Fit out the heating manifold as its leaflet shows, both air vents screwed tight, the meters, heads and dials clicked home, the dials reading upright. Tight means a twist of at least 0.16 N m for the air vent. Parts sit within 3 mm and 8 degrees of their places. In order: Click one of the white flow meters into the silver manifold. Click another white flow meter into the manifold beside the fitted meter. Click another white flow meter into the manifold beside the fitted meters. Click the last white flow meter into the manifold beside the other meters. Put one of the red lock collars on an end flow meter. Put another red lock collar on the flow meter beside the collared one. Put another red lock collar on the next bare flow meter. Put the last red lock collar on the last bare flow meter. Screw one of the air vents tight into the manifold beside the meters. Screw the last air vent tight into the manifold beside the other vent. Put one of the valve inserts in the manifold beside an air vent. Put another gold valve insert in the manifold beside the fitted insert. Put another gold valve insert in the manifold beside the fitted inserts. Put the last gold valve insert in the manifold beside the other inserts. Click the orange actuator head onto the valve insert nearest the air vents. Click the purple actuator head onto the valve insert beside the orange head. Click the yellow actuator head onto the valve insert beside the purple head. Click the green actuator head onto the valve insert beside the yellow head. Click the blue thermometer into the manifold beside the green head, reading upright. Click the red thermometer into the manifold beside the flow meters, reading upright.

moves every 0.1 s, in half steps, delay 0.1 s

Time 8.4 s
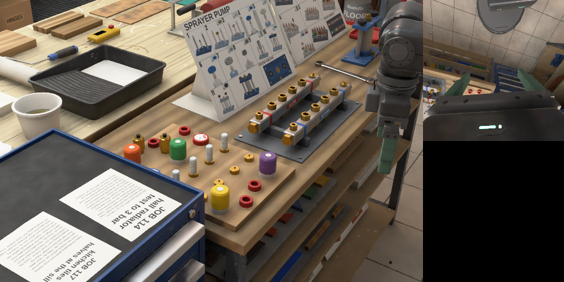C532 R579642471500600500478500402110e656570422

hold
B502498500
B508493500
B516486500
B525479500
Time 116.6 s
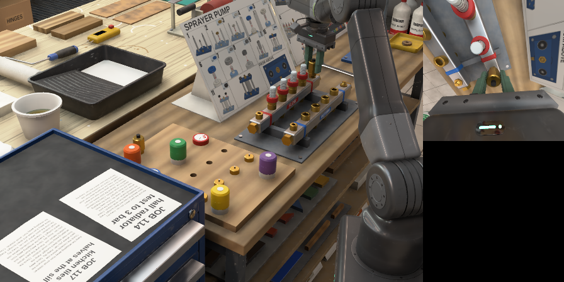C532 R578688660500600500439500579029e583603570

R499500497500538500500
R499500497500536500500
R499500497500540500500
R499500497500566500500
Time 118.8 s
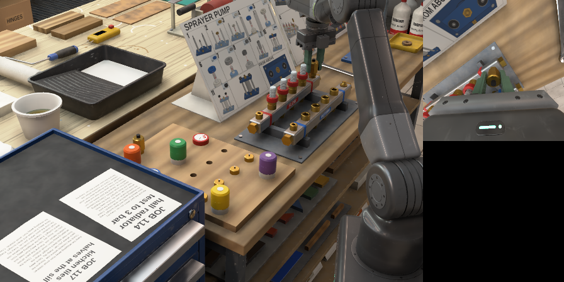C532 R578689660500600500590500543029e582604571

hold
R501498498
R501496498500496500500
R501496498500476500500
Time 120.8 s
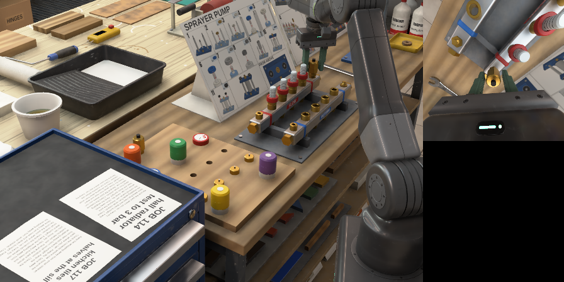C532 R578689660500600500405499469039e583604571

R501498498500382500500
R502498496500382500500
R502498496502382501500
R501498498502380501500
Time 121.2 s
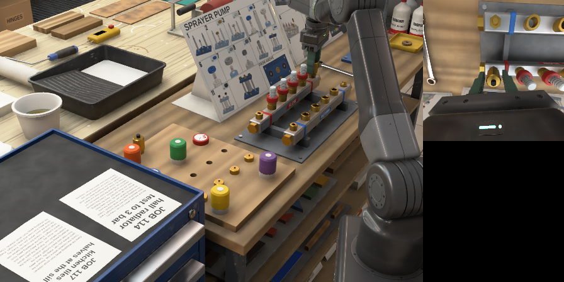C532 R578689660500600499464499407039e583604571

R501498498500380500500
R501500498500382500500
R501498498502382501500
R501498498502380501500
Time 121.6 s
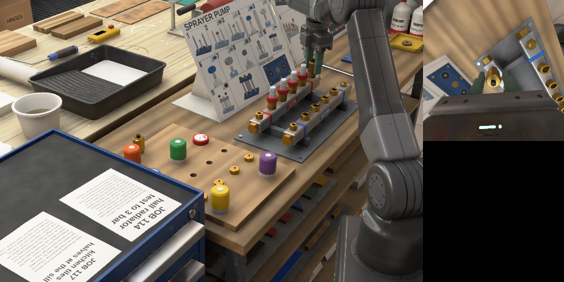C532 R578689660500600499549500413039e583604571

R501498498500384500500
R499498497500406500500
R499498497500432500484
R501498498502464501500
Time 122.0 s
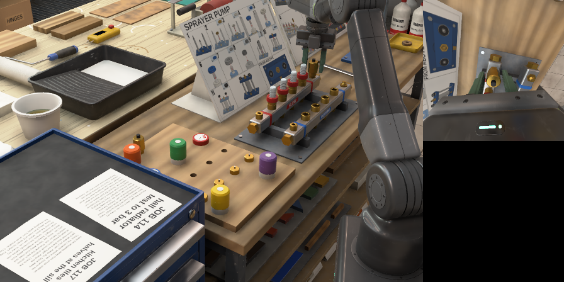C532 R578689660500600499597500476039e583604571

R501500498502488501500
hold
hold
hold
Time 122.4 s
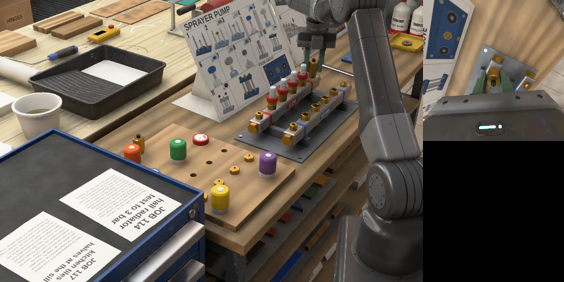C532 R578689660499600500600501493029e583603570

hold
R501498498500500500493
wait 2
R499498497500524500500
R499498497500550500500
R499498497500578500500
R499498497500598500500
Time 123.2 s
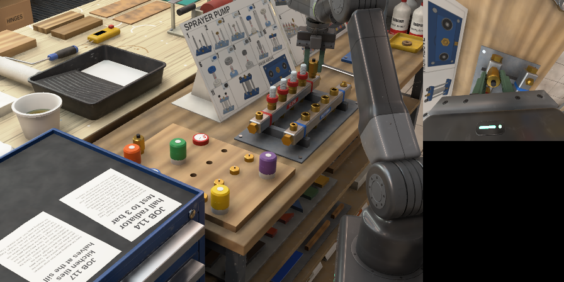C532 R578689660500600500597500475029e583603570

R501498498500608500500
R501498498500610500500
R501498498500610500500
R499498497500610500500
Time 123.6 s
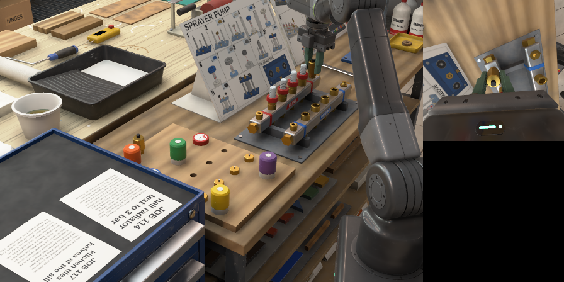C532 R578689660500600500552500415029e583603570

R499498497500610500500
R499498497500610500500
R500498496500612500500
R500498496499612502500
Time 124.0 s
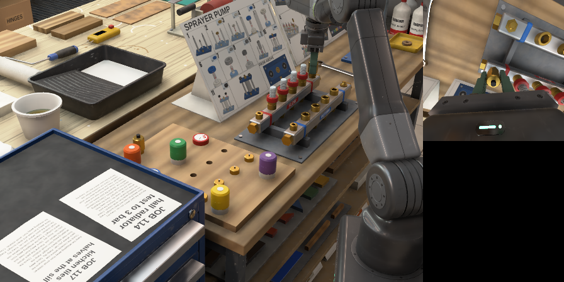C532 R578689660500600500473500404029e582603570

R500498496499610502500
R500498496500610500500
R500498496500610500500
R500498496499610502500
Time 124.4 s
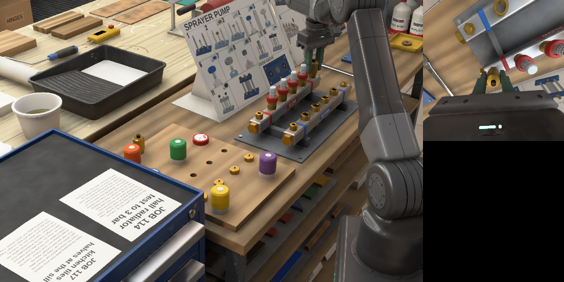C532 R578689660500600500411500455029e582603571

R500498496500612500500
R500498496500612500500
R499498497500610500500
R499498497500610500500
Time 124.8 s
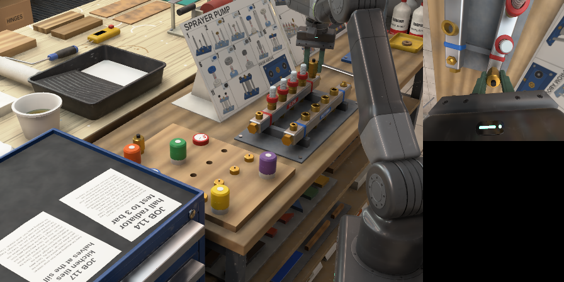C532 R578689660500600500406500535029e583603571

R499498497502610501500
R499498497500610500500
R499498497500610500500
R499498497500612500500
